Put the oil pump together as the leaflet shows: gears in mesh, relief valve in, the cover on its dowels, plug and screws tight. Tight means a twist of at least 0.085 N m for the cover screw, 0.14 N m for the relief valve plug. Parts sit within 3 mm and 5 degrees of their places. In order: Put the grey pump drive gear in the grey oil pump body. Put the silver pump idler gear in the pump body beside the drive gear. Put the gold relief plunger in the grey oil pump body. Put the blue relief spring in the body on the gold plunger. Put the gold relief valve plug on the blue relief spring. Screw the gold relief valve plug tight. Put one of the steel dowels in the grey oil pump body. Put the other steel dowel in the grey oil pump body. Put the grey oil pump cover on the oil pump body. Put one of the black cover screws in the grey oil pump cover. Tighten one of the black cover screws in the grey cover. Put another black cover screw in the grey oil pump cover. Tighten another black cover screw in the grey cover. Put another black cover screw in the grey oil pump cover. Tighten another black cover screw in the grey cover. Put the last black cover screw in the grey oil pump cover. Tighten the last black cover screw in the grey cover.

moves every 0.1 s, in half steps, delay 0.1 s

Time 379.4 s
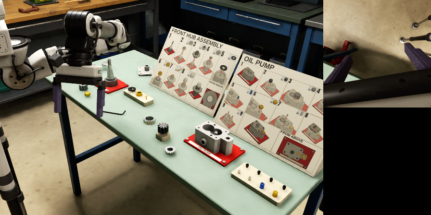C531 R453612427495593464402503521110e464593531

hold
B500499501
B500495502
B501490505
B501485508
B502481510
B502477512
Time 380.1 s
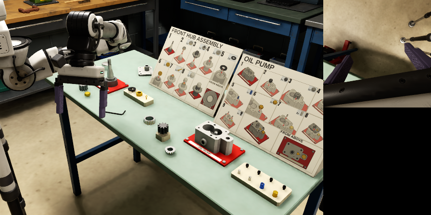C531 R456612426495593464402503519110e466593529

B503472515
B503468517
B503465519
B503462520
B504460521
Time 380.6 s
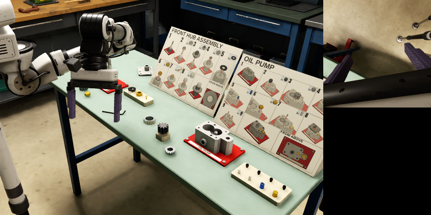C531 R467612420498593464401503513110e471593524

B505458522
B505456523
B504455524
B504455524
B504455524
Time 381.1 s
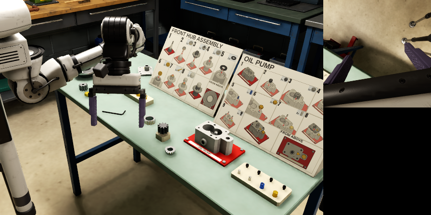C531 R484612413501593464400503505110e480593517

B505456524
B505457523
B504459522
B503461521
B503464519
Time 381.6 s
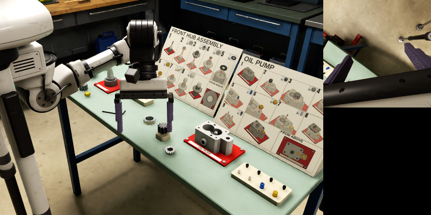C531 R501612408504593464400502496110e488593511

B503467517
B503471515
B503475514
B502479511
B501484509
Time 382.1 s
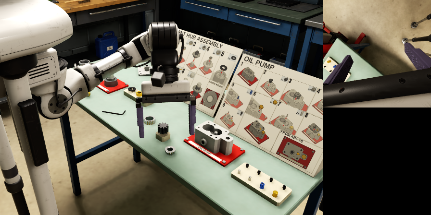C531 R514612405506593464400503491110e494593507

B501489506
B501493504
hold
hold
hold
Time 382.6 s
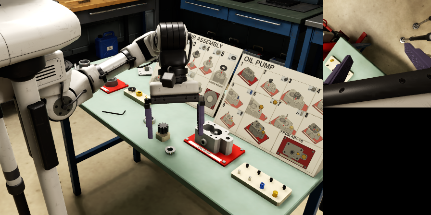C531 R517612405506593464401502489110e495593507

hold
hold
R498506519500494500460
R495512542500486500460
R495518562500476500460
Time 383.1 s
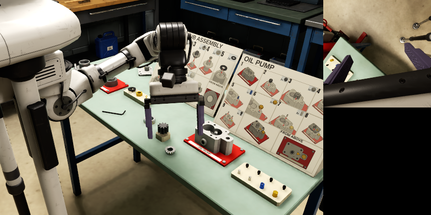C531 R517612406507593464401503488110e494593508

R494520572500470500500
R495522578500464500460
R494522579498462499468
R494522579497460500500
R494522579497460500500
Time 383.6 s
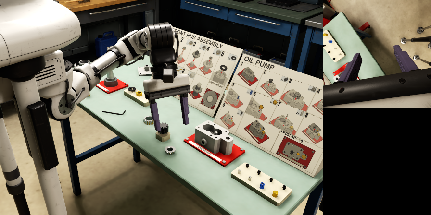C531 R515617424517593467408503461061e478598523

R494522579498462499500
R493524583497462498500
R492526588497462498500e408544540
R493530593495462496500e400552533
R493532599494464495500
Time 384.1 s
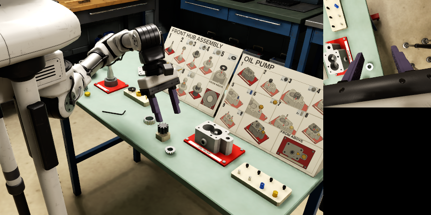C531 R513624446529591472427502431058e455606535

R491536605492468494500
R491540605492474491500
R492544603493478489500
R491548599495486491500
R490552594495492491500
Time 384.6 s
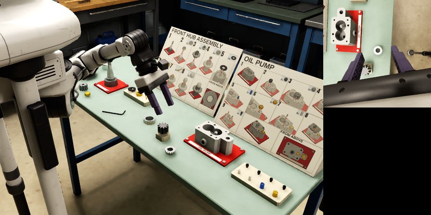C531 R511634473543587475448501414058e424626538

R494552579495494493500
R496546560497496495500
R496534538
R497522520500500497500
R500510510
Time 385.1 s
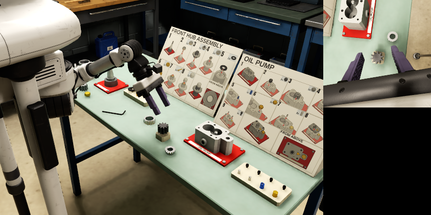C531 R508646492549583473452500412058e405645530

R500502503500500500500
R500500500
hold
R500504500
R503516500
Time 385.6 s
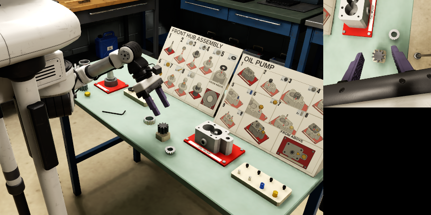C531 R508647493549583473452500412058e405645530

R506532499
R507540501
R506542502e498532483
R506542502
R504540501
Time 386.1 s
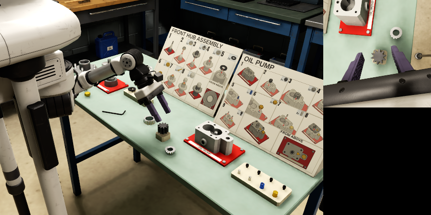C531 R509655493549583473452500412058e404651527

R503532500
R501524498500502500500
R500516500
R500512500
hold
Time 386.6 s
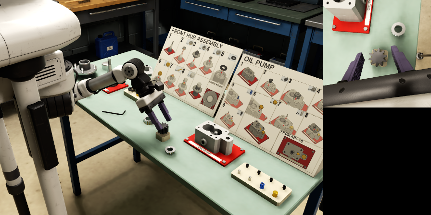C531 R510663493549583473451500413058e402656524

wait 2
R500500500500500500460
R500500500500500500460
R500500500500500500460
hold
R500500500500500500460
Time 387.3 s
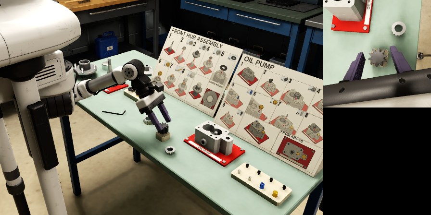C531 R510664493549583473452500413041e402656524

R500500500500500500460
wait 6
R500488500
R502472501
R506454499500496500500
R514442498500492500500
